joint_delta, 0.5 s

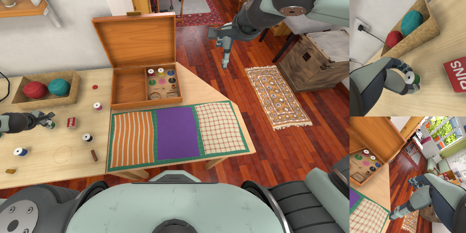R joints 151 31 58 112 65 -12 -12, 489 -144 1067, 0 0 -100, 100 0 0, 81, tips 13 -10 103, 18 89 104, 3 90 105, -11 90 102. L joints 85 97 79 100 46 27 -52, 391 578 775, 0 0 -100, -74 -67 0, 34, tips 13 -15 105, 20 -61 105, 5 -62 105, -8 -34 55. Torso joints 649. Base. Head 0 62. Camera 117 2 1363, 47 0 -88, 0 -100 0

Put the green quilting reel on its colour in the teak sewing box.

L500500500500500500500478t500495500i500506500m500506500r500500500 B500500500
